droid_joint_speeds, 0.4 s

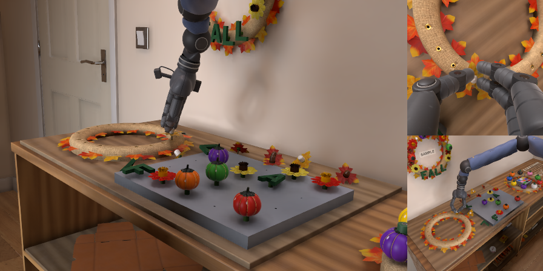R joints 95 15 -113 76 -52 20 113, 886 94 94, -4 35 -94, 72 66 22, 2, tips 0 -12 176, 15 11 177, -15 13 177. Torso joints 749. Camera 21 -818 372, 72 65 -24, 67 -74 3

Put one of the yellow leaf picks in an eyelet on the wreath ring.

[-0.03, -0.01, -0.01, -0.02, 0.01, -0.01, -0.02, 1.00, 0.000, 0.000, 0.000, 0.000, 0.000, 0.000, 0.000, 0.000, 0.000, 0.000]
